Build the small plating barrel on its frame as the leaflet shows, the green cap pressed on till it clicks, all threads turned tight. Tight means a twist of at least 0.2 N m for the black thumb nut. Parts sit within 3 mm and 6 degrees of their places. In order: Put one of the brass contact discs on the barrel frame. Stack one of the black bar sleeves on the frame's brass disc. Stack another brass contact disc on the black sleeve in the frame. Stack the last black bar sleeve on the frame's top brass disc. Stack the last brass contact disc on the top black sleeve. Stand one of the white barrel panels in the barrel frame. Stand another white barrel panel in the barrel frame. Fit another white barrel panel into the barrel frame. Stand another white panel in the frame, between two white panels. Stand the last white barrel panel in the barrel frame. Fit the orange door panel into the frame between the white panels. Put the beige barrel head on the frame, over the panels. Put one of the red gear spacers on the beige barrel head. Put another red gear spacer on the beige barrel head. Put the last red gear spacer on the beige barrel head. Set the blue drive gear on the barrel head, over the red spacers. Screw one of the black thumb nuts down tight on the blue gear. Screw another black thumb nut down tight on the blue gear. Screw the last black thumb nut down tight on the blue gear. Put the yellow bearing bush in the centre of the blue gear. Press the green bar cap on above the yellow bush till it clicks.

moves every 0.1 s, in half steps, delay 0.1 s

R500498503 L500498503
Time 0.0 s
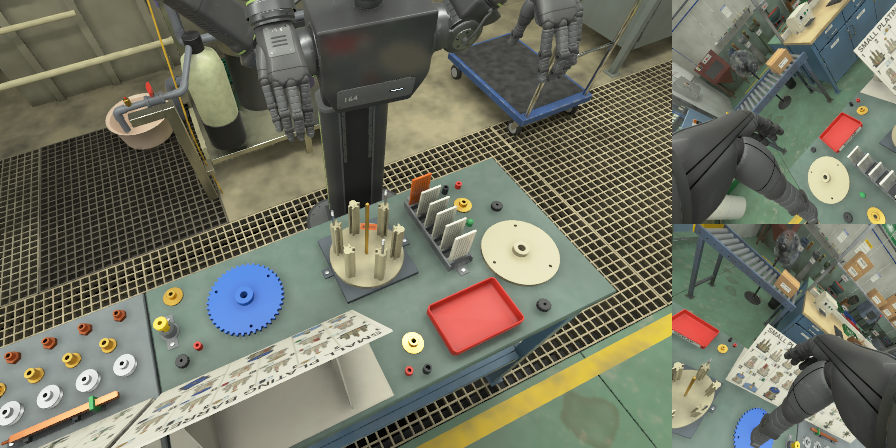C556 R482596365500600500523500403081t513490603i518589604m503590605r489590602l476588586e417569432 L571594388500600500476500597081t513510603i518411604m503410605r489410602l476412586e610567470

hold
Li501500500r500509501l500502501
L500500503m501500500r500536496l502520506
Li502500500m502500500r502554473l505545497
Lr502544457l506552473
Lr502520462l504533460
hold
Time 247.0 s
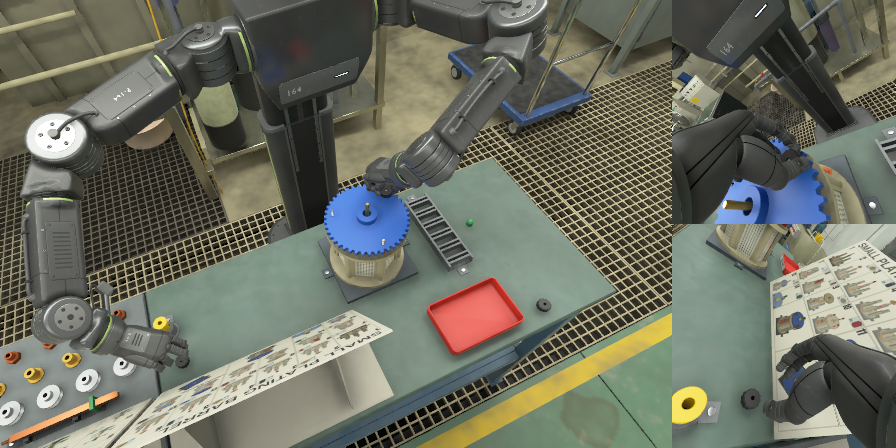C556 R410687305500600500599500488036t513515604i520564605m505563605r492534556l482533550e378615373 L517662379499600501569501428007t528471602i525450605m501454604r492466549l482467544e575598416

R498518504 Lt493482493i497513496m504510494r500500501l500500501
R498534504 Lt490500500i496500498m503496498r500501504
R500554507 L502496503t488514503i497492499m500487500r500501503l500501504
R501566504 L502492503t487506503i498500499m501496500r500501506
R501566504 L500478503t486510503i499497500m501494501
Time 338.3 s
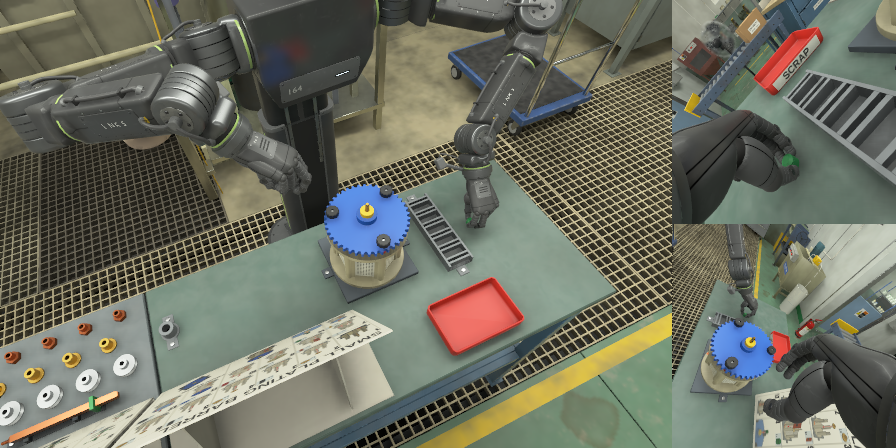C556 R472624353498600502599502489034t513516604i520563605m506562605r492534555l482533550e380599372 L572702386500600500477500597009t513472604i520451605m505451605r492465547l482465543e602620464

L442410484e499462473
L422398477
L408390472t501492497
L401388470503502500500
L397388468e475450416
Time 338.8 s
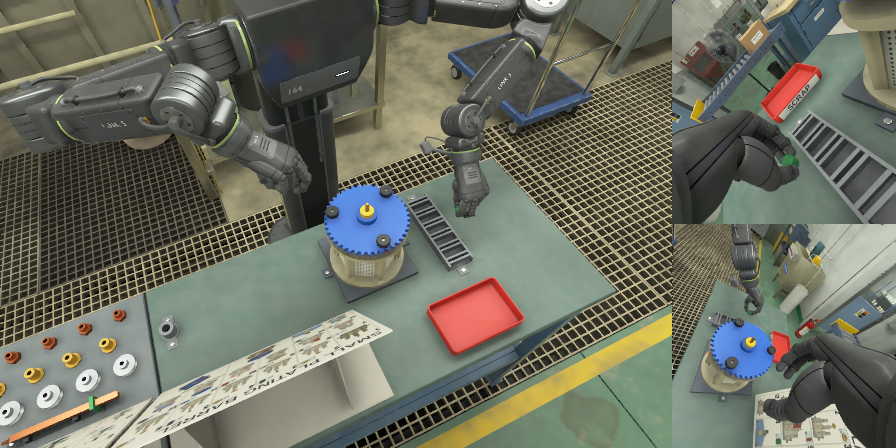C556 R472624353498600502599502489034t513516605i520563605m506562605r492534555l482533550e380599372 L560684382500600499476501597008t513472604i520451605m505451605r492464547l482465543e602614459

Re500498500 L394390468e470442409
L393392469e458440403
L390392469e451422404
L387396468e431398401
L386398467e414372408
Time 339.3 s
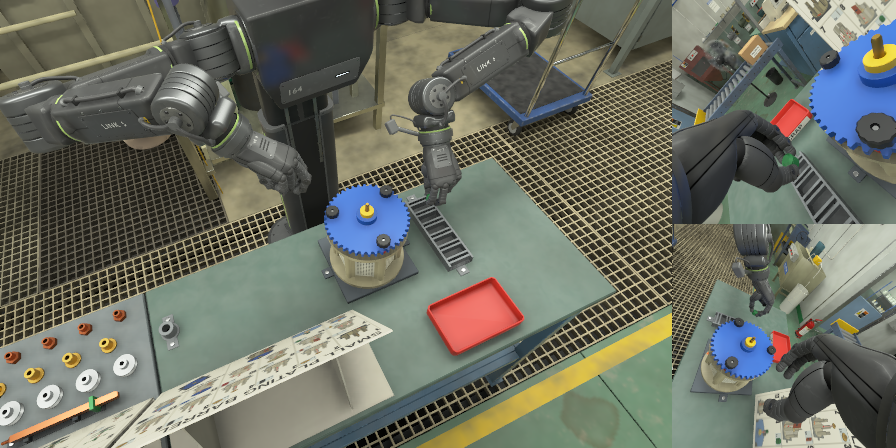C556 R472624353498600502599502489034t513516604i520563605m506562605r492534555l482533550e380599372 L539662375500600500477500597008t513472604i520450605m505451605r492464547l482465543e596603442

L385404465e396358418
L385412465e388372430
L392428467e395406439
L402452472e408442447
L423480479e421460457
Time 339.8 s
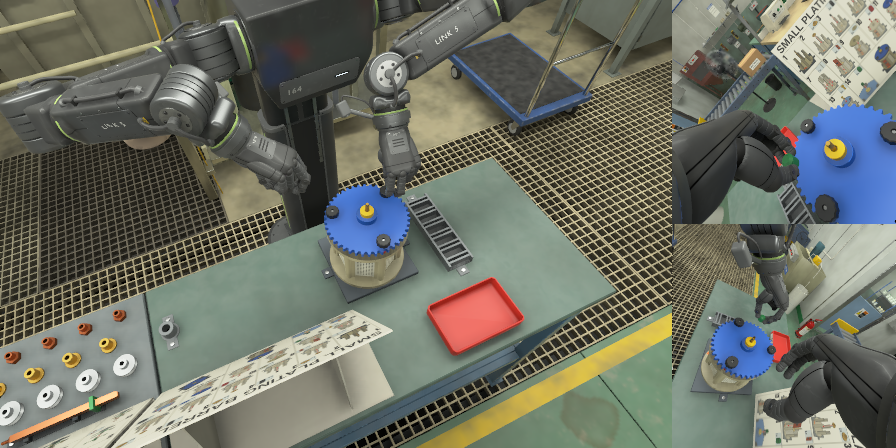C556 R472624353499600502599502489034t513516604i520563605m506562605r492534555l482533550e380598372 L516645368500600501477499597008t513472604i520450605m505451605r492464547l482465543e577578426

L446510486e440478465
L468524492e459492473
hold
hold
hold
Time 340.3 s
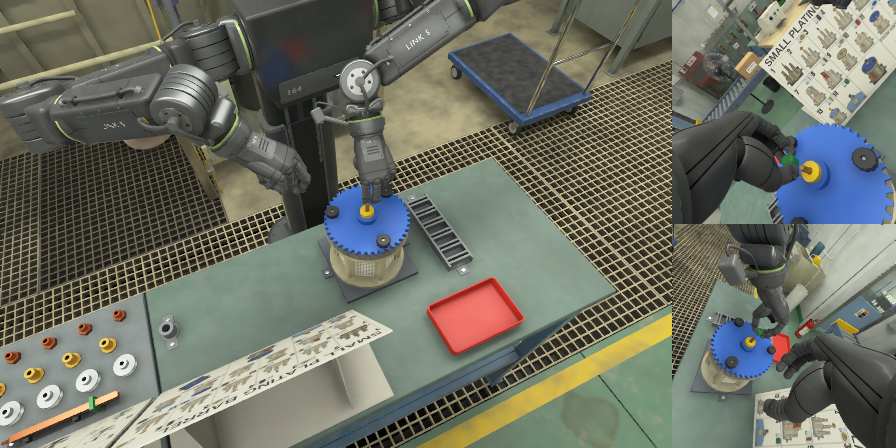C556 R472624353499600502599502489034t513516604i520563605m506562605r492534555l482533550e380598372 L507647365500600501477499597008t513472604i520450605m505451605r492464547l482465543e565573419

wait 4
L502500503
hold
hold
L501502504
L501506504
L501514504
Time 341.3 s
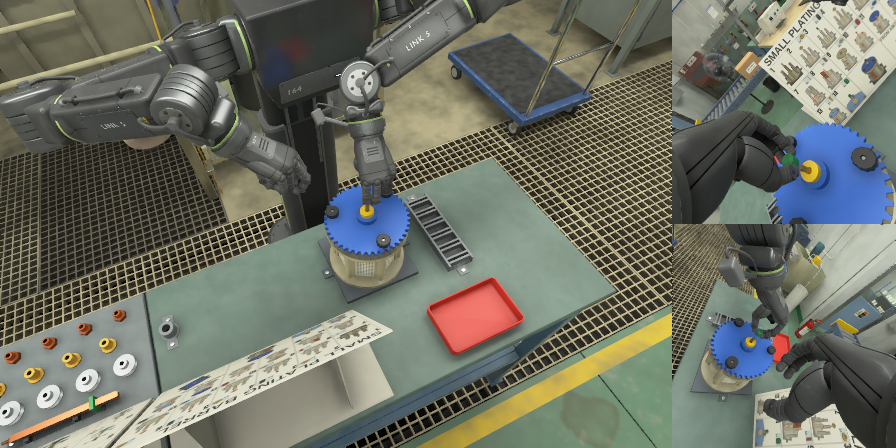C556 R472624353499600502599502489034t513516605i520563605m506562605r492534555l482533550e380598372 L507647365500600501477500597008t513472604i520450605m505451605r492464547l482465543e565574419

L501522504
L502522503
L503520500
L501514502
L500510503t500493498i499505498
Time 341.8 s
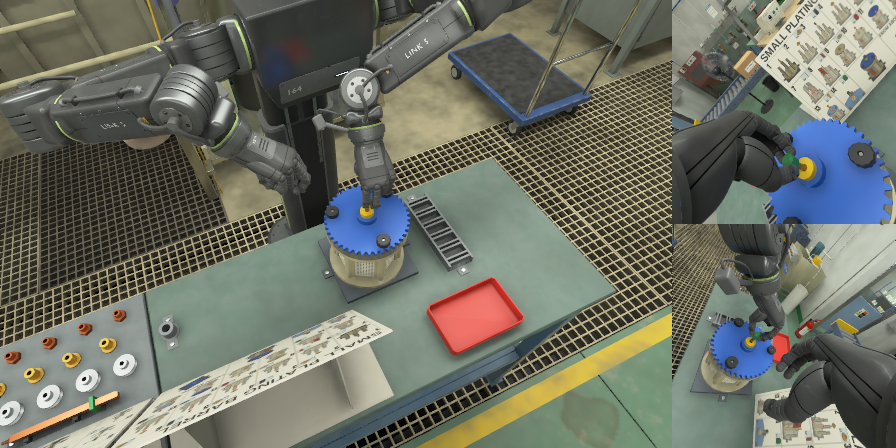C556 R472624353499600502599502489034t513516604i520563605m506562605r492534555l482533550e380598372 L507651365500600501477499597008t513472604i520450605m505451605r492464547l482465543e565576418

hold
L501502504
hold
hold
L501504504t502484495i498509497m499508496r500500501
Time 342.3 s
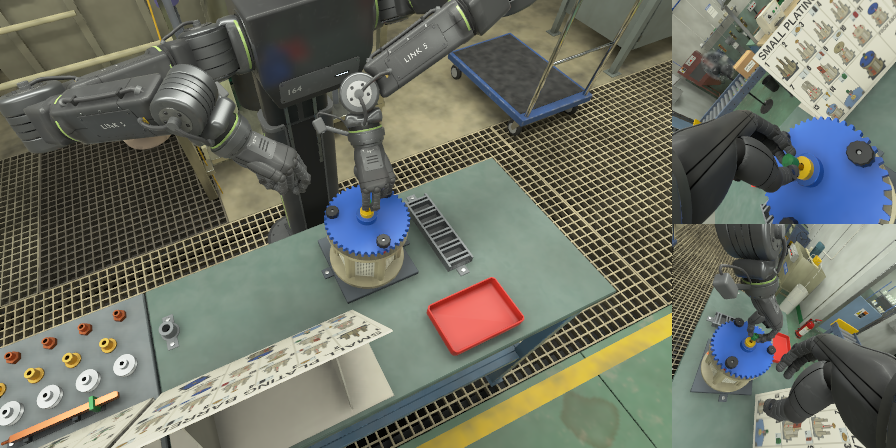C556 R472624353499600502599502489034t513516605i520563605m506562605r492534555l482533550e380598373 L507652365500600501477500597008t513472604i520451605m505451605r492464547l482465543e565577417

L501508504t503474488i497514494m499513493l500500501
L501512504t504470485i497516493m499515492
L501512504i497517492m499516491l500500499
L501512504r500500499l500500499
L501512502i495514493
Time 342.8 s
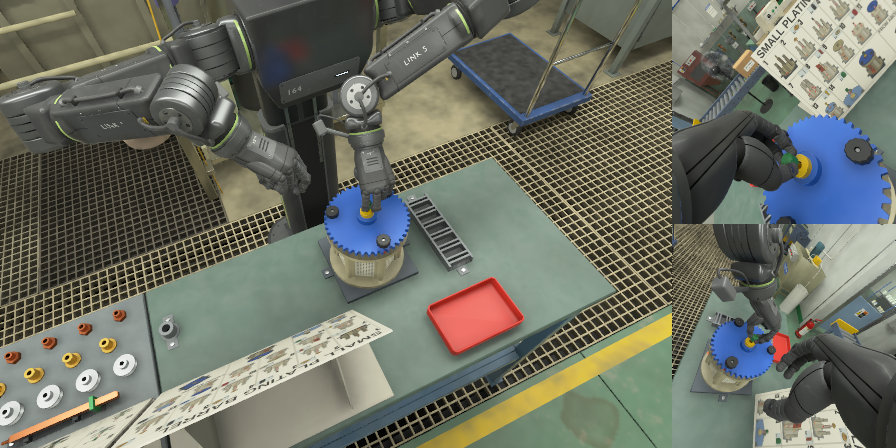C556 R472624353499600502599502489034t513516604i520563605m506562605r492534555l482533550e380598373 L507654365500600501477499597004t513469603i522453604m504452604r492464548l482465544e565578417

L501512502t503473486i494508496m500516491
L500514500
hold
Lt502474487i494512494m500516491
hold
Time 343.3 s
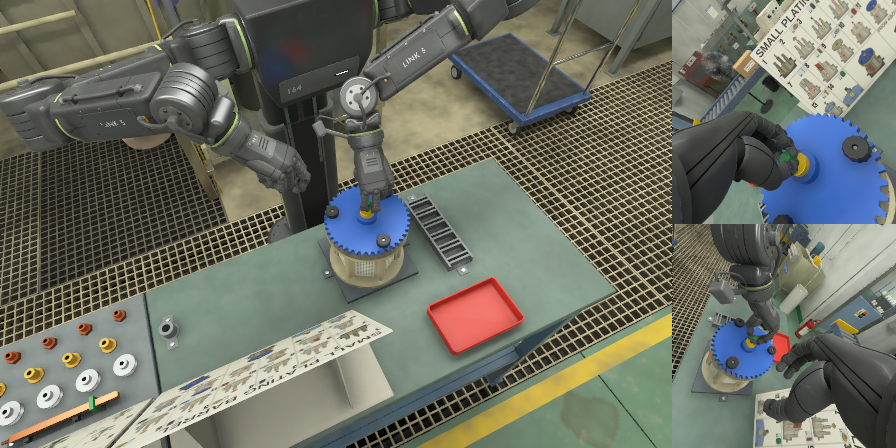C556 R472624354499600502599502489034t513516605i520563605m506562605r492534555l482533550e380598372 L507655365500600500477500597003t514468603i522454604m504451605r492464547l482465543e565578416

hold
Lt503476488i496514493m502518490
hold
L508508501t503478490i499514494m502517491
L511502504t502481492i501511496m503516492
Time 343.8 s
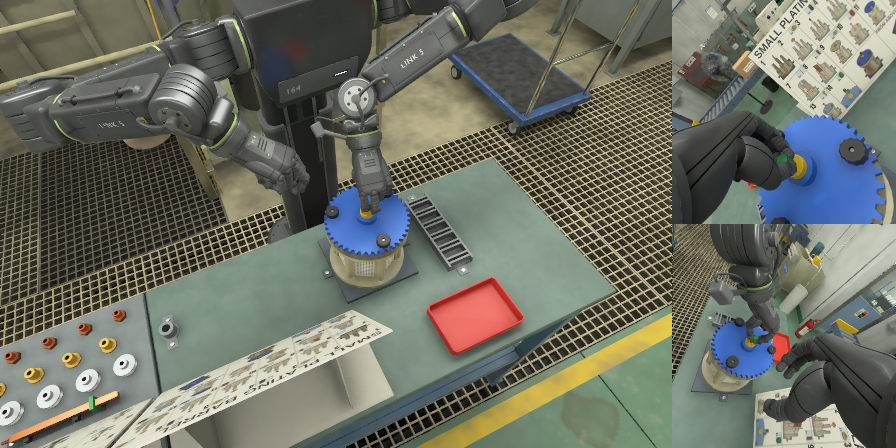C556 R471624353499600502599502489034t513516604i520563605m506562605r492534555l482533550e380598372 L506655365500600500478500598005t512468603i516453604m502449605r492464547l482465543e565579416

L512494509t499484493i502507498m501511495
L509488511t495491495i500502499m498509496
L506486511t494494497i500502499m497508497
L506486508t493493497i499505498m498510496
Lt493495499i499505499m499510496
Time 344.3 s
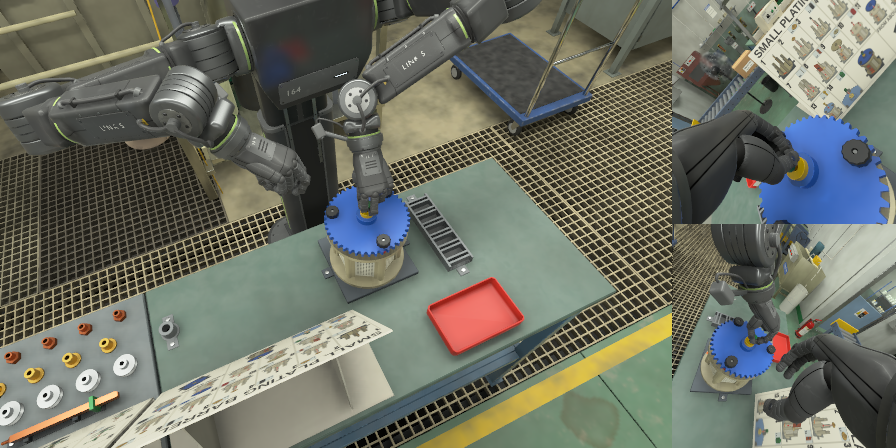C556 R472624353499600502599502489034t513516604i520563605m506562605r492534555l482533550e380598372 L507655364500600500478500597000t522460600i519455604m506450605r492464547l482465543e565578416

L508490507t493496499
hold
Li498508497
hold
Li499508497
hold
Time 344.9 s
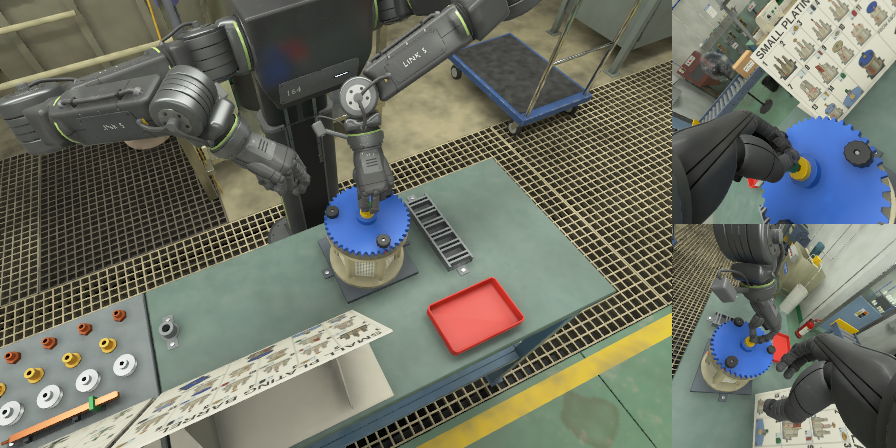C556 R472624353499600502599502489034t513516604i520563605m506562605r492534555l482533550e380598372 L507654364500600500478500597000t523459601i520453605m505451606r492464547l482465543e566578417

Lt495497499
Lt494502501i499504498m500505497r500500501l500500501
L503498508t492512503i500496500m500498499r500501503l501501505
Lt491518504i501491500m500492499r500502507l500502504
L503496508t492514504i500497500m500498499r500501504l501502506
L505486506t489517503i500494500m500494500
L505472504t493514500i499491500m500491500r500500502e499480511
L515464503t497513500i499487500m500488500r500501502
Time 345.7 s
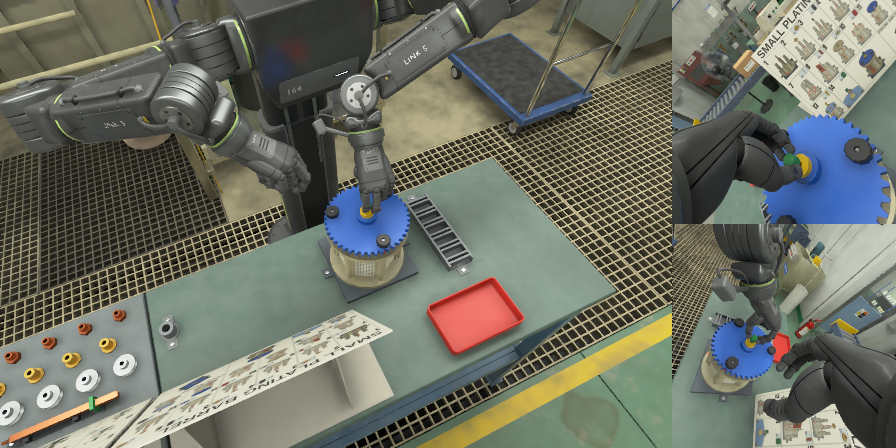C556 R472624354499600502599502489034t513516604i520563605m506562605r492534555l482533550e380598372 L508653365500600500477500597020t514477605i520445605m505445605r492466552l482468549e566577417

R498500501 L530464507t500507500r500501502
L557470514i500495500r500500502
L583478519
L608488523
L624494526e584510586
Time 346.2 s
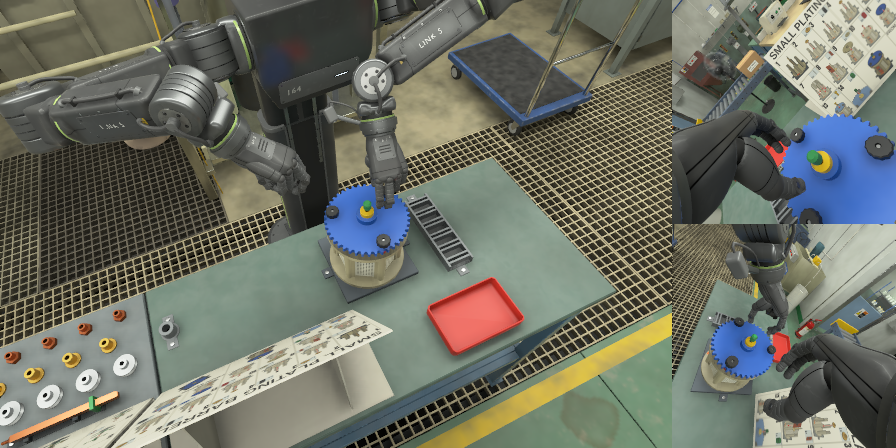C556 R472624353499600502599502489034t513516605i520563605m506562605r492534555l482533550e380598373 L514647366500600500477500597040t512487605i520434605m505434605r492466555l482468550e571574424

L632498527e583514595
L633500529e578518601
L628502528e570524597
L618502525e558524592
L597500521e543522575
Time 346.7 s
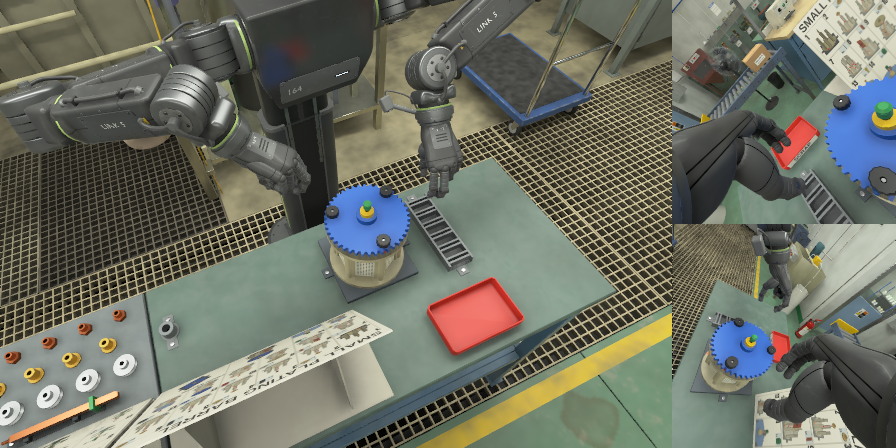C556 R472624353499600502599502489034t513516604i520563605m506562605r492534555l482533550e380599373 L539647371500600500477500597040t512487605i520434605m505434605r492466556l482468550e588577442

L576500517
L547500512
L525498506
hold
hold
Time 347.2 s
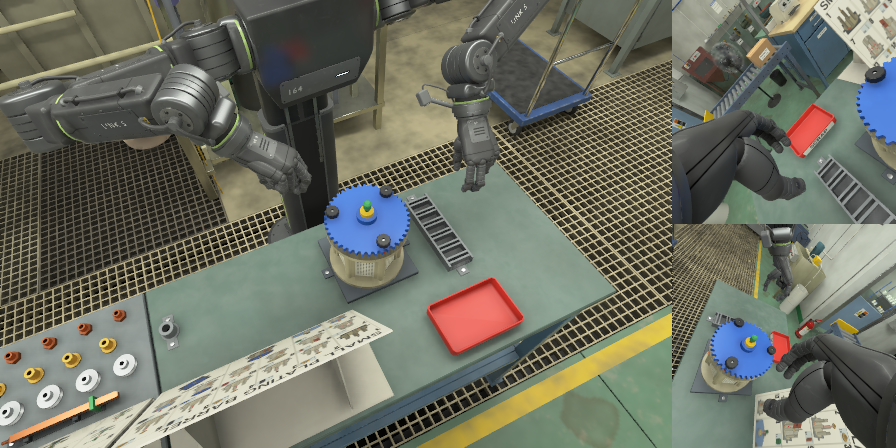C556 R472624353499600502599502489034t513516604i520563605m506562605r492534555l482533550e380599373 L554647374500600500477500597040t512487605i520434605m505434605r492466556l482468550e594581454

hold
hold
L483498501t500493500i500505500m500505500
L465498497
L437494490t500494500i500505500
L413488486t500495500i500505500m500505500
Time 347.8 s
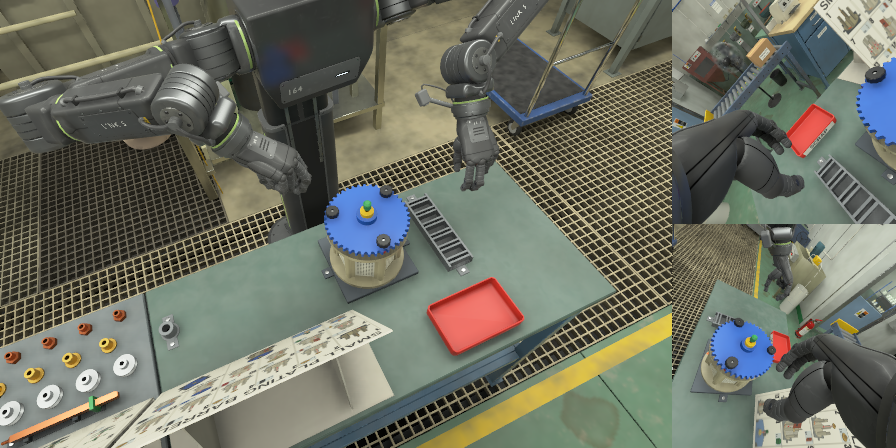C556 R472624353498600502599502489034t513516604i520563605m506562605r492534555l482533550e380599373 L552647373500600500477500597032t512482605i520438605m505438605r492466556l482468550e594580452

L393482482t500495500i500505500e445466419
L376480480t500495500i500505500m500504500e429462408
L367484479t500495500i500505500m500505500e417464402
L362490478t500495500i500505500e410472403
L369502480t500495500i500505500m500505500
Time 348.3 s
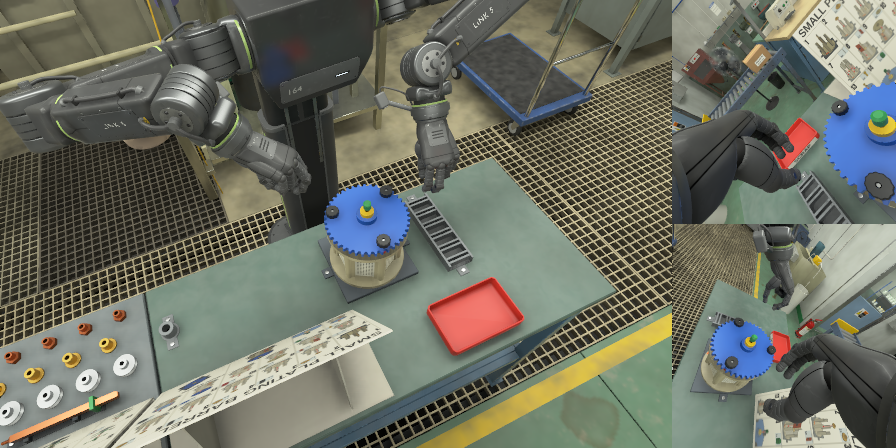C556 R472624353498600502599502489034t513516605i520563605m506562605r492534555l482533550e380598373 L530644369501600501477500597017t512474605i520446605m505445605r492466556l482468550e579573433

L381512483t500495500i500505500m500505500
L403522486t500495500i500505500m500505500
L428526492t500494500i500506500m500505500
L456520496t500494500i500506500m500505500
Li500506500m500505500
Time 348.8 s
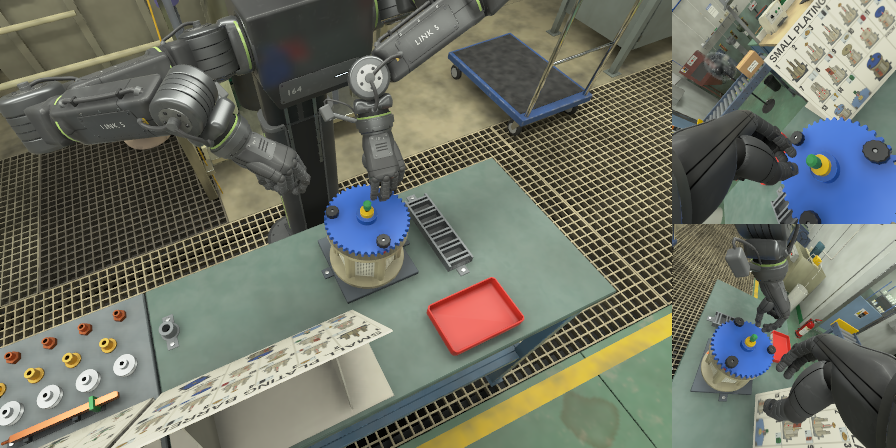C556 R472624353499600502599502489034t513516604i520563605m506562605r492534555l482533550e380599372 L510646365501600501477499597003t513468605i520452606m505451605r492466556l482468550e567573421

Lm500505500
Lt500494498i499504499m500502499
Lt501488496i498506498m499504498r500500498l500499499
Li498506498l500500498
Lt501493498i499504499m500503499r500500497l501500498
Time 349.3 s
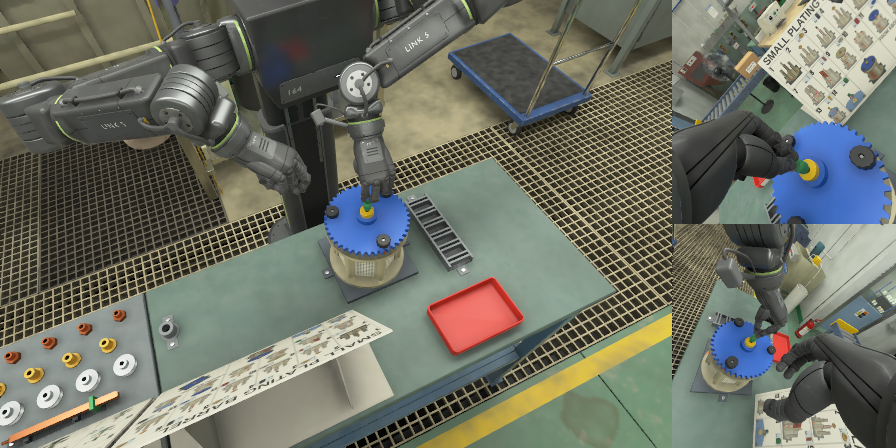C556 R472624353499600502599502489034t513516605i520563605m506562605r492534555l482533550e380599372 L507648365500600501477500597000t512463605i520457606m505456605r492466555l482467550e565574419

Lt501498499i500502499m500501500l500500498
Lr500500498
Lr500499499
Lr500500501l500500501
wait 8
Li500499500
hold
Lt501496498
hold
hold
L501500504t501494498i501500500m500502499r500500499l500500499
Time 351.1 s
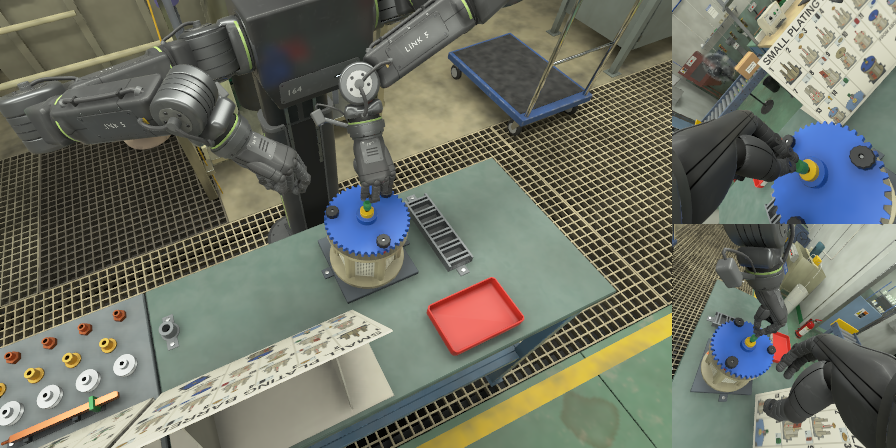C556 R472624353499600502599502489034t513516604i520563605m506562605r492534555l482533550e380599373 L507648365500600501477500597000t512465604i520460605m505456605r492466553l482467548e565574419

L502508503r500499498
L502514503l500499498
L501520502
L500520503i499500500
L500520503e494506492
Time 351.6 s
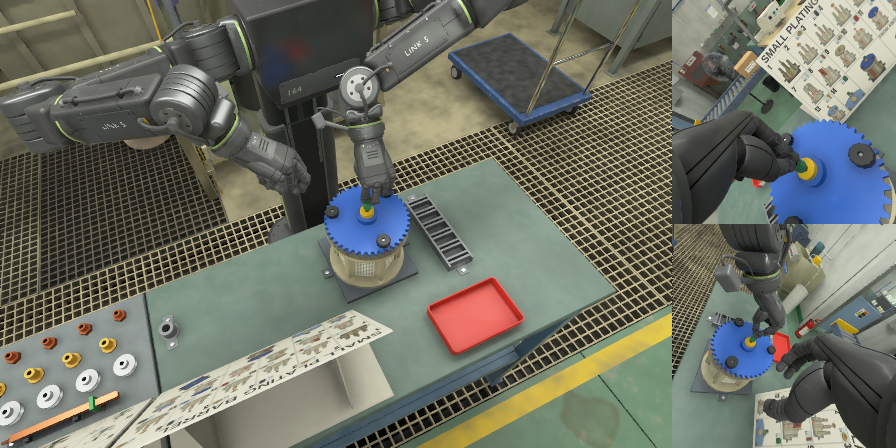C556 R472624353499600502599502489034t513516605i520563605m506562605r492534555l482533550e380599373 L507650365500600500477500597000t512464604i521459605m505457605r492465551l482466546e565575418

L501516504
L501518504t501489497i499504499m500503499
L501520504t501490498i499503499m500502500
Ll501500501
Lr500500501
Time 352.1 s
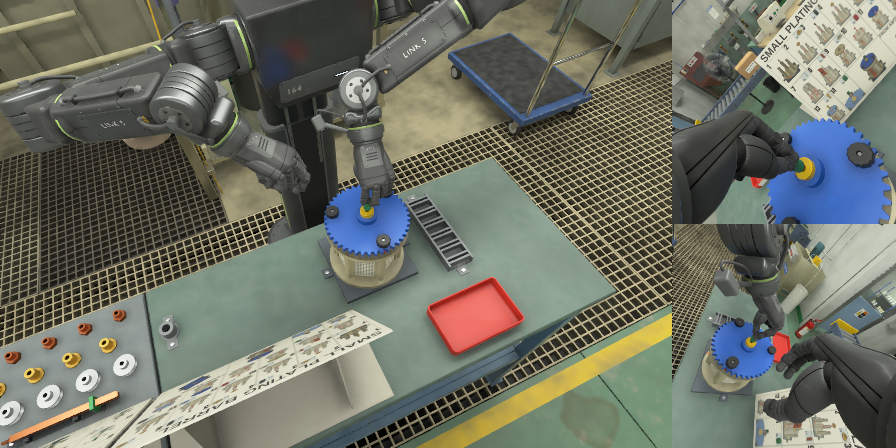C556 R472624354499600502599502489034t513516605i520563605m506562605r492534555l482533550e380599372 L507651365500600500477500597000t512463605i520459605m505457604r492465551l482466546e564575418

hold
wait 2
L502512503t502491497
L502504503
L502498503
L501492504
